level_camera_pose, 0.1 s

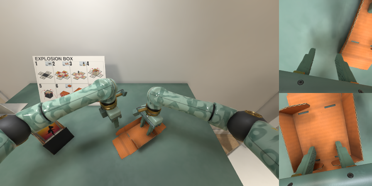R 31 511 303, -21 97 -14, -58 -1 81, 45. L -127 468 318, 1 100 -1, 59 -1 -81, 45. Base. Camera 1327, 0 66 75, 100 0 0
R508628326479597486442499581045 L468617330501600499559499419045 B500500500

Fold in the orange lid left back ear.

R508630326479597486442499582045 L469625328500600499559499419045
